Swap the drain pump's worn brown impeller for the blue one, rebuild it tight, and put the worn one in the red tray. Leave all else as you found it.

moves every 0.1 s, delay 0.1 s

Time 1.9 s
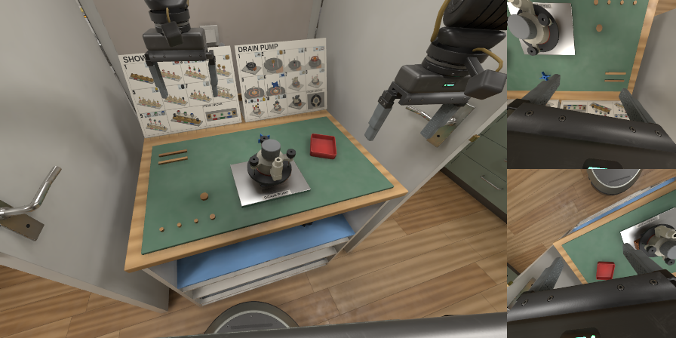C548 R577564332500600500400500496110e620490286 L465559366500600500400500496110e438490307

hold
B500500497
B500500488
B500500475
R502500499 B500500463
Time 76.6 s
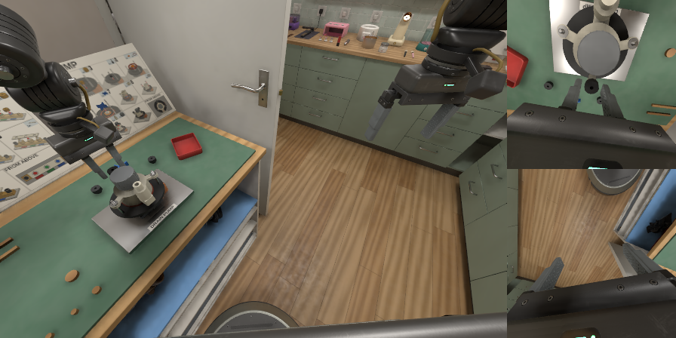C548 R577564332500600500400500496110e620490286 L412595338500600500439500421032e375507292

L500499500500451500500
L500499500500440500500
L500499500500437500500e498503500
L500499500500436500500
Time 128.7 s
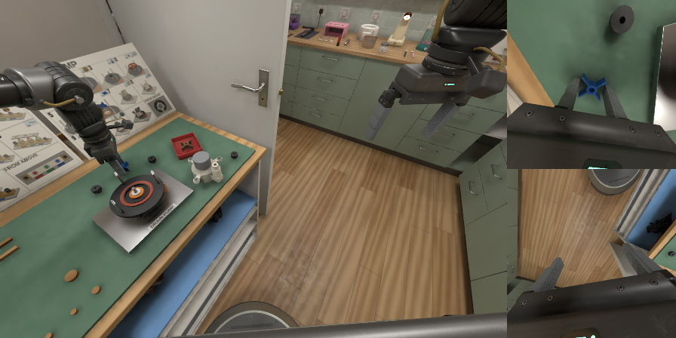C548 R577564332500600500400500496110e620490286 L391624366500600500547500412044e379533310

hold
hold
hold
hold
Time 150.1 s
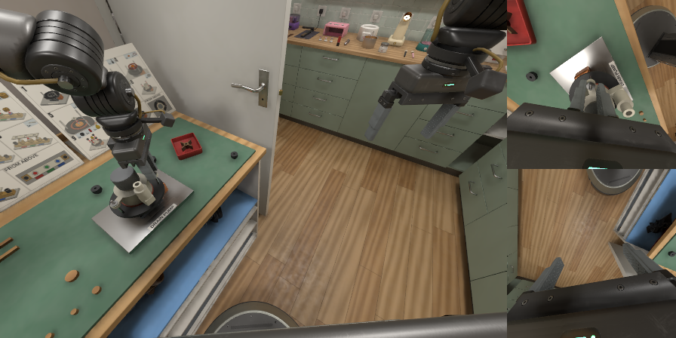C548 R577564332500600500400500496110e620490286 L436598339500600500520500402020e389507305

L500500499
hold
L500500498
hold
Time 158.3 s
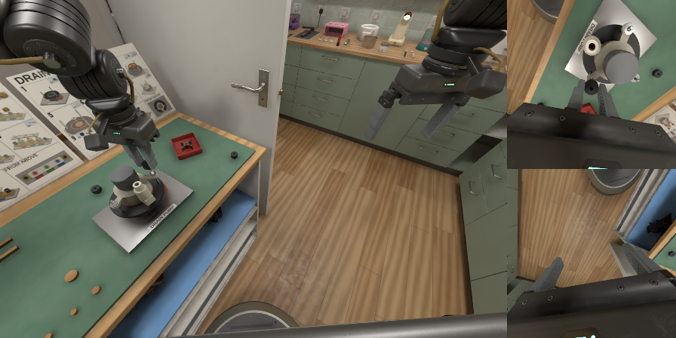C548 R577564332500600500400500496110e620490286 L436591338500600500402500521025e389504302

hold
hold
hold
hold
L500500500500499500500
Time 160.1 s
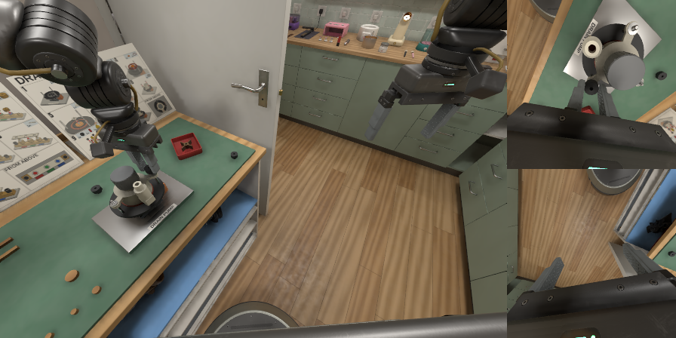C548 R577564332500600500400500496110e620490286 L436594338500600500402500522025e388507304

L500501500500549500500e502496498
L500501500500561500500
L500501500500564500500e503494498
L500501500500564500500
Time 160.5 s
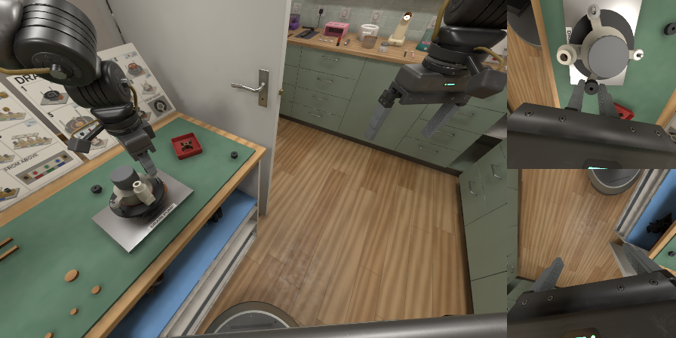C548 R577564332500600500400500496110e620490286 L436594339500600500438500578025e389506303

L500501500500564500500
L500501500500563500500e504494498
L501501500500564500500
L501501500500563500500
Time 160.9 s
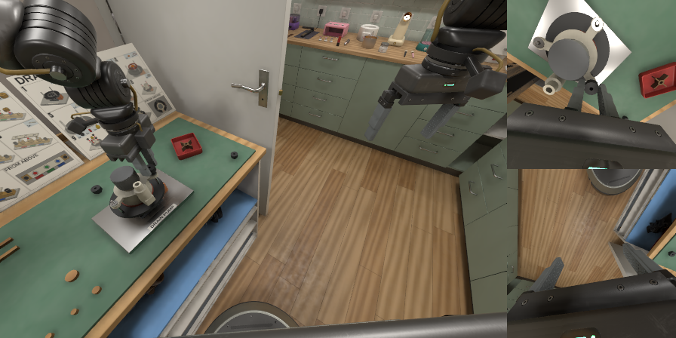C548 R577564332500600500400500496110e620490286 L436594339500600500523500597025e389504302

L501501500500563500500e504495498
L501501499500563500500e501500500
L501501499500563500500
L500501499500564500500
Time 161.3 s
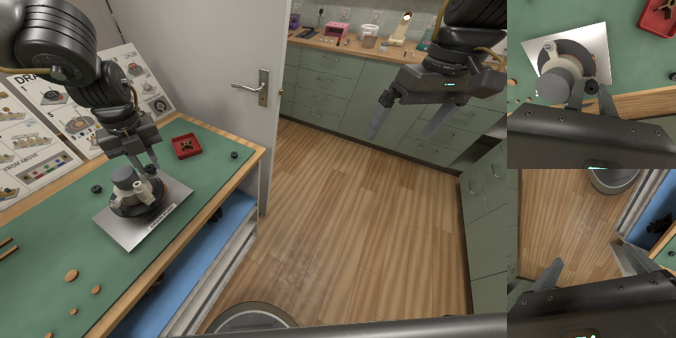C548 R577564332500600500400500496110e620490286 L436594339500600500590500543025e391502302

L500501499500563500500
L500501499500563500500
L500501499500564500500e499503502
L500501499500563500500
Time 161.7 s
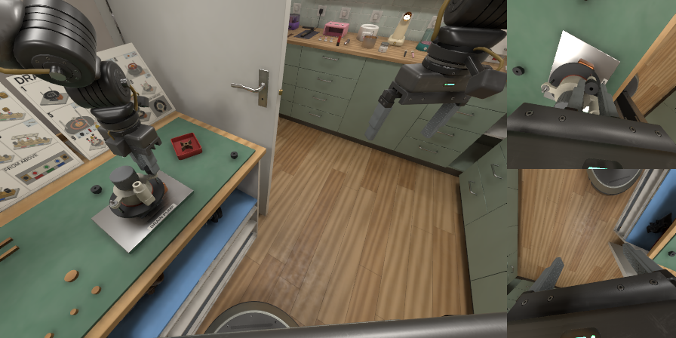C548 R577564332500600500400500496110e620490286 L436594339500600500590500456025e391502302

L500501499500563500500
L500501499500564501500
L500501499500564501500
L500501499500563500500e498504501
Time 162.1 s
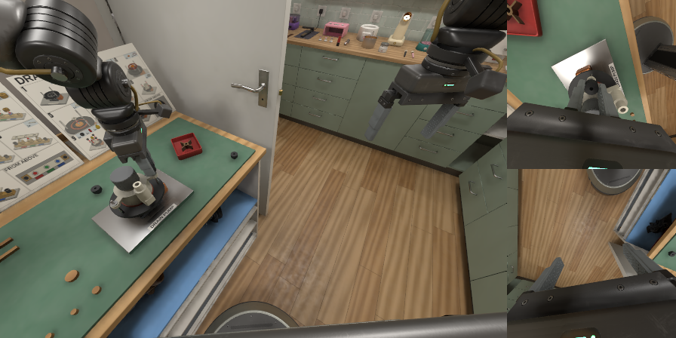C548 R577564332500600500400500496110e620490286 L436595339500600500521500402025e391502302

L500501500500563500500
L500501500500563500500
L500501500500559500500
L500501500500538500500
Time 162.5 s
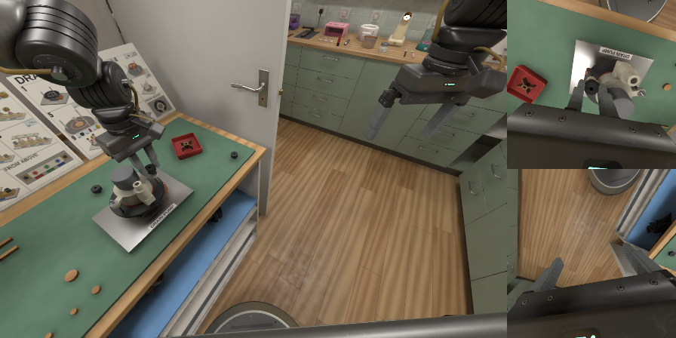C548 R577564332500600500400500496110e620490286 L436594339500600500437500422025e391502302

hold
hold
hold
L500501500500498500510
L500501500500492500506
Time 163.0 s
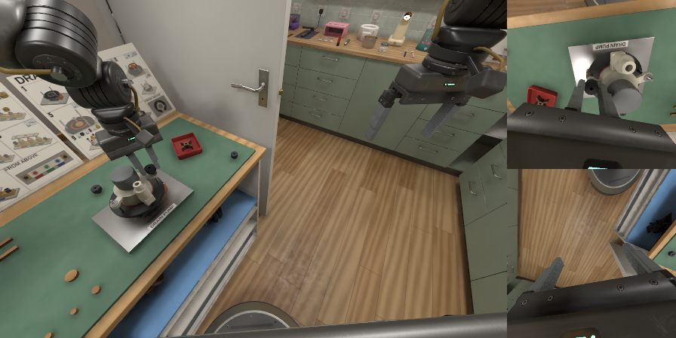C548 R577564332500600500400500496110e620490286 L436594338500600500421500439025e391502302

L500501500500472500500
L500500500500450500500e497503501
L500499500500439500500
L500500500500437500500
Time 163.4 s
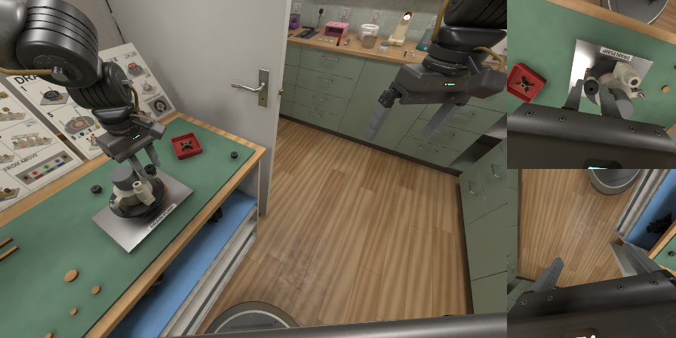C548 R577564332500600500400500496110e620490286 L436595338500600500458500409031e390503302

L500500500500437500500e496505501
L500500500500436500500
L499500500500436500500
L499500500500437500500e497504501
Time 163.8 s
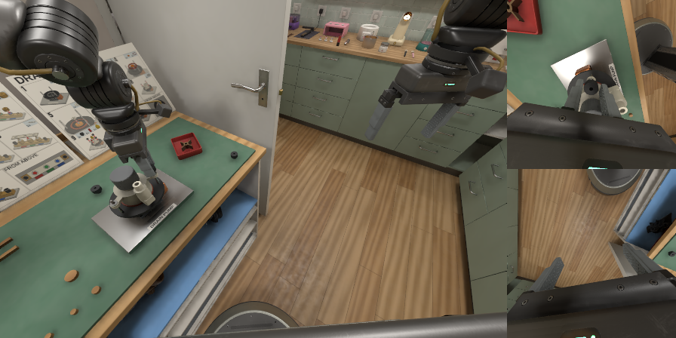C548 R577564332500600500400500496110e620490286 L436595338500600500545500411031e389505303

L500500500500437500500
L501500500500437500500
L500500500500437500500
L500500500500437500500e498503501
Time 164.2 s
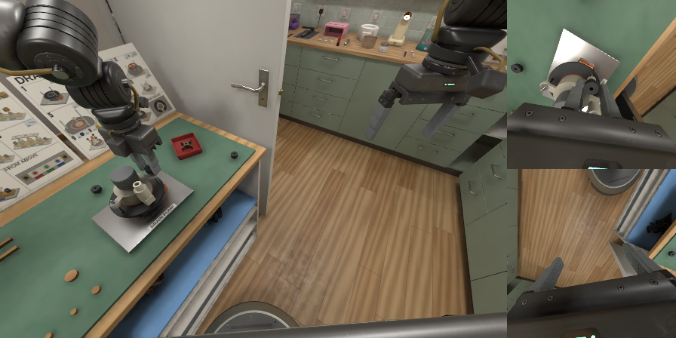C548 R577564332500600500400500496110e620490286 L436595339500600500598500480031e388507304

L500500500500437501500
L500500499500437501500e503495499
L500500499500437500500e502494497
L500499500500436500500
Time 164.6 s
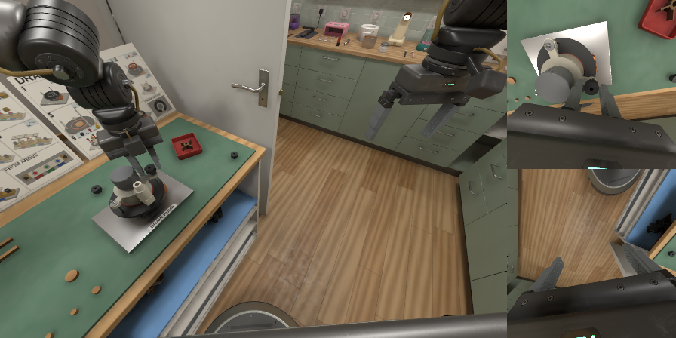C548 R577564332500600500400500496110e620490286 L436595338500600500577500564031e388508304

L500499500500436500500
L500500500500437500500e498504502
L500501500500437500500e502496499
L500500500500437500500e503493497
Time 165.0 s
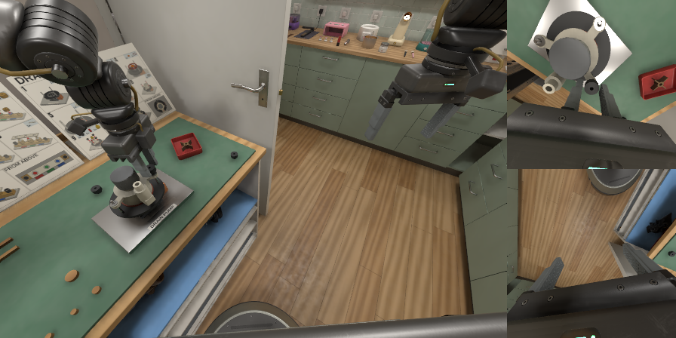C548 R577564332500600500400500496110e620490286 L436595338500600500498500600031e388509304

L500499499500437500500
L500499500500437500500
L500500500500436500500e498505502
L499501500500441500500
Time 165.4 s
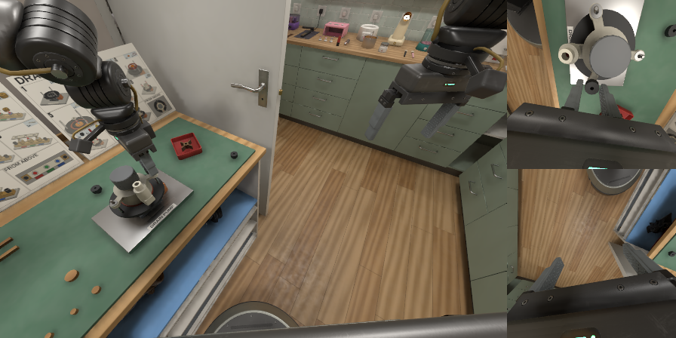C548 R577564332500600500400500496110e620490286 L436594339500600500420500561031e387508304

L500500500500462500500
L500500500500484500500
hold
hold
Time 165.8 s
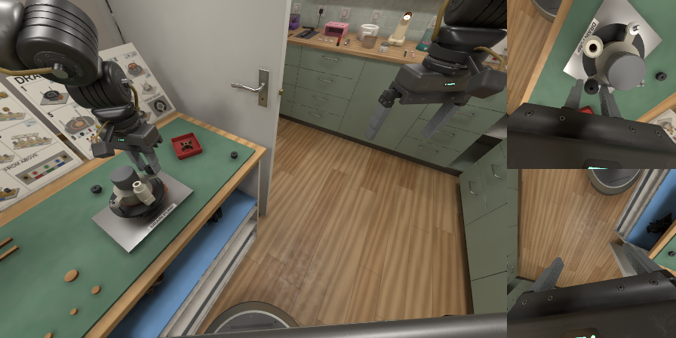C548 R577564332500600500400500496110e620490286 L436595339500600500402500519031e387509305

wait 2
L500499500500502500488
L500499500500508500500
L500500500500528500500e501496498
L500500499500549500500
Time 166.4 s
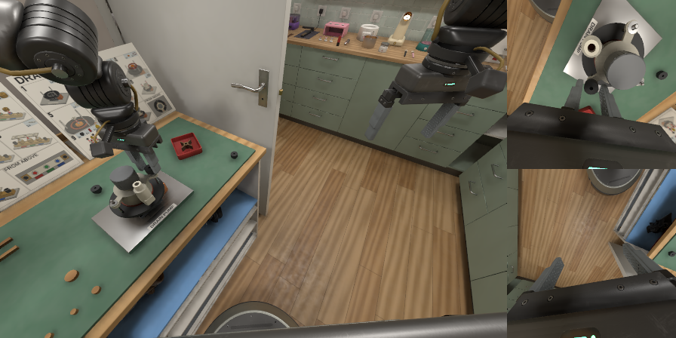C548 R577564332500600500400500496110e620490286 L436594339500600500403500524027e387509305

L500500500500560500500
L500500500500564500500e502494498
L500500500500564500500
L500500500500563500500
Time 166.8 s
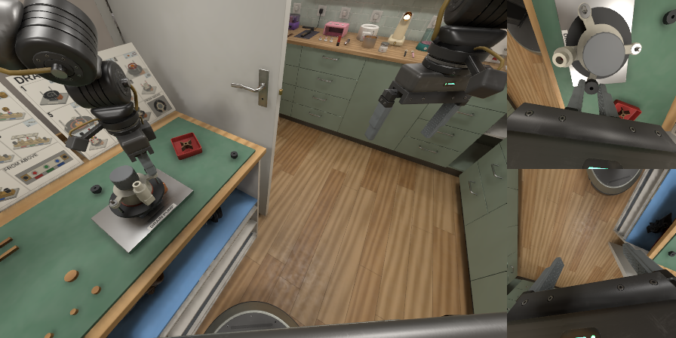C548 R577564332500600500400500496110e620490286 L436594339500600500447500585025e388507304

L500500500500563500500e503494498
L500500500500563500500
L500500500500564500500
L500500500500564500500e504494498
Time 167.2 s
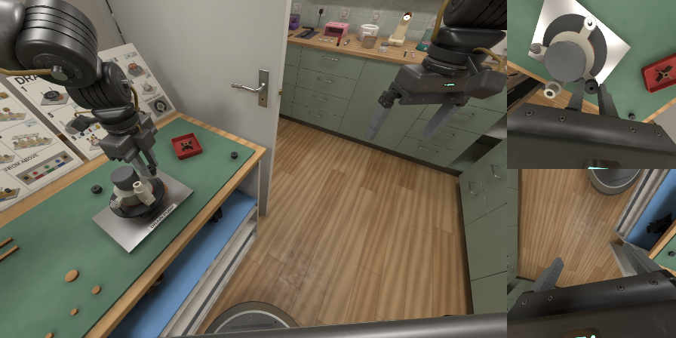C548 R577564332500600500400500496110e620490286 L436595339500600500533500594025e389505303

L500500500500563500500
L500500500500564500500
L500500500500563500500e504494498
L500500500500563500500
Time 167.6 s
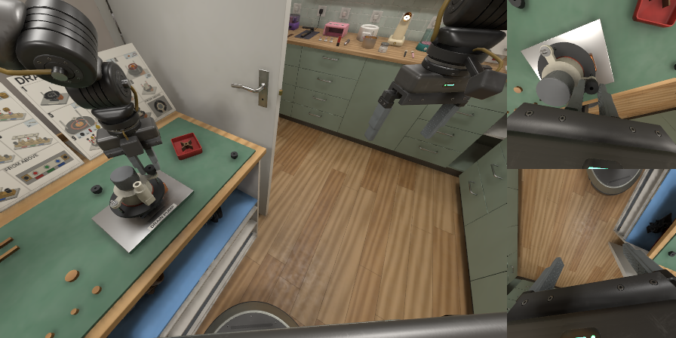C548 R577564332500600500400500496110e620490286 L436595339500600500595500532025e390503302

L500500500500564500500e499502500
L500500500500563500500
L500500500500563500500
L500500500501563500500
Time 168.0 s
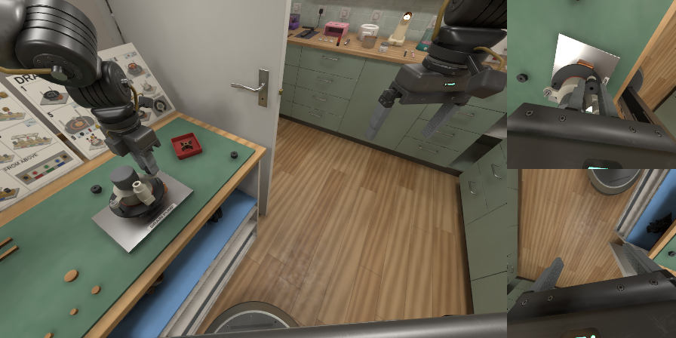C548 R577564332500600500400500496110e620490286 L436594338500600499584500446025e390503302

L500500500500564500500
L500500500500563500500e498502501
L500500500500563500500
L500500500500563500500
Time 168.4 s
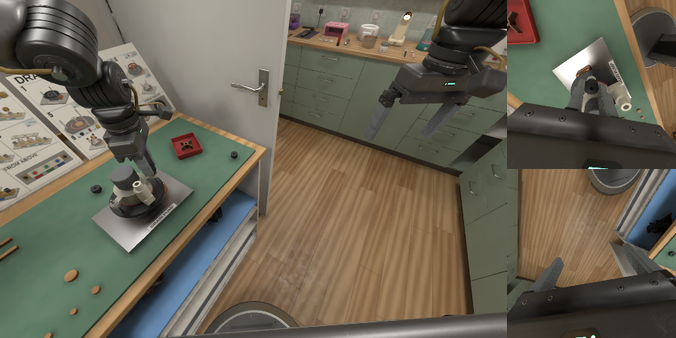C548 R577564332500600500400500496110e620490286 L436595339500600500511500401025e391502302

L500500500500563500500
L500500500500560500500
L500500500500539500500
hold
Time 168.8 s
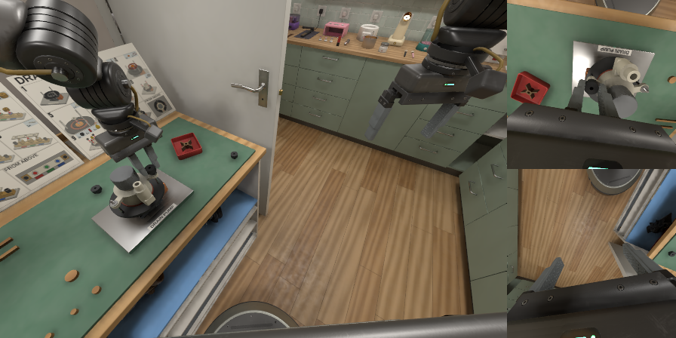C548 R577564332500600500400500496110e620490286 L436595339500600500430500429025e391502302

hold
hold
L500500499500498500510
L500500499500492500507e501498499
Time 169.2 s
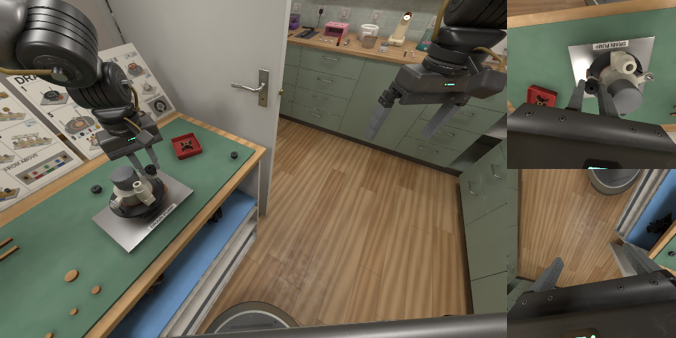C548 R577564332500600500400500496110e620490286 L436595339500600500421500439025e391502302

L500500500500472500500
L500500500500451500500
L500500500500439500500e497505502
L500500500500437500500
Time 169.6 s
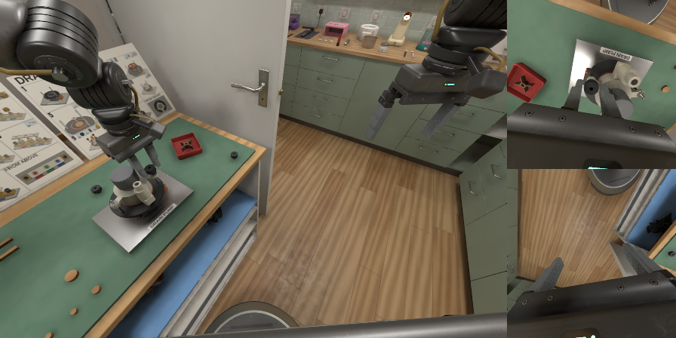C548 R577564332500600500400500496110e620490286 L436595338500600500458500409032e391502302

L500500500500436500500
L500500499500436500500e497505501
L500500500500437500500
L500499500500437500500
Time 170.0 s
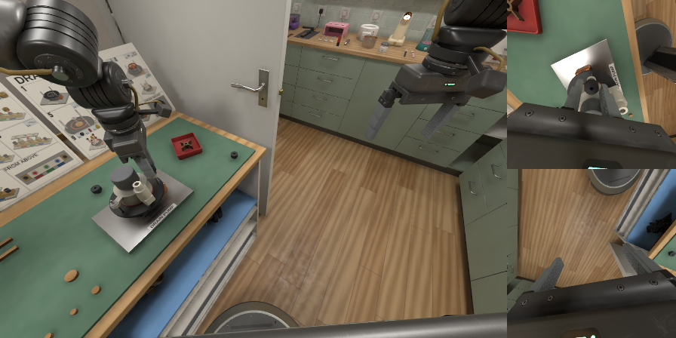C548 R577564332500600500400500496110e620489286 L436595338500600500545500411032e390504303

L500500500500437500500e497504502
L500500500500437500500
L500500499500437500500
L500500499500437500500e498505501
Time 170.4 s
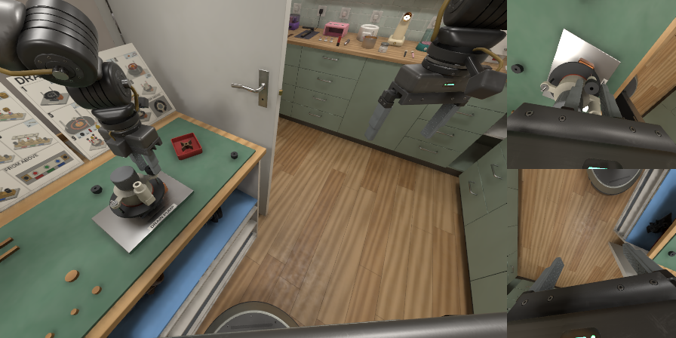C548 R577564332500600500400500496110e620490286 L436595339500600500598500480032e388507304

L500500500500437500500
L500500500500437501500
L500500500500436501500e502497500
L500500500500437500500e503493498
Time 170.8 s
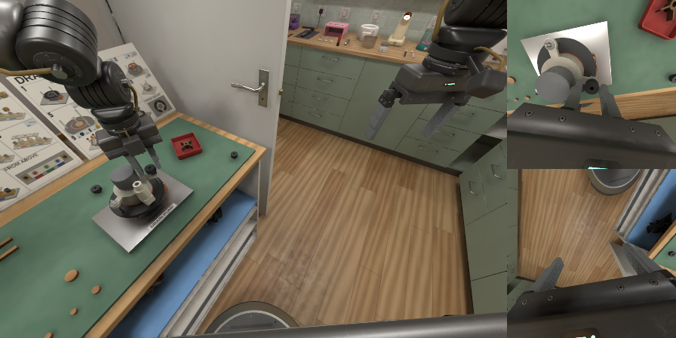C548 R577564332500600500400500496110e620490286 L436595338500600500577500564032e387509304

L500499500500437500500
L500499499500437500500e499503501
L500500500500437500500
L500500500500437500500e501498499
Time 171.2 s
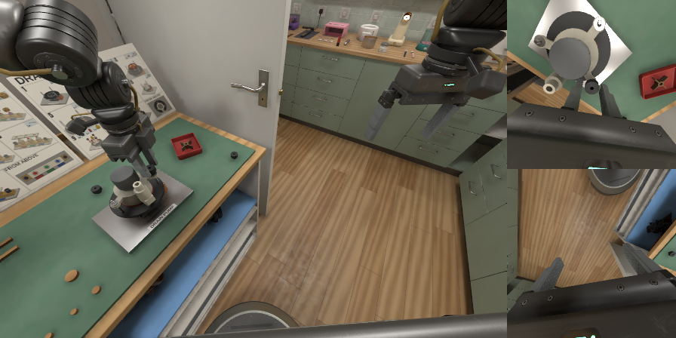C548 R577564332500600500400500496110e620490286 L436595338500600500498500600032e388508304

L500500500500436500500e503494498
L500499500500436500500
L501500500500436500500e499502501
L500500500500441500500
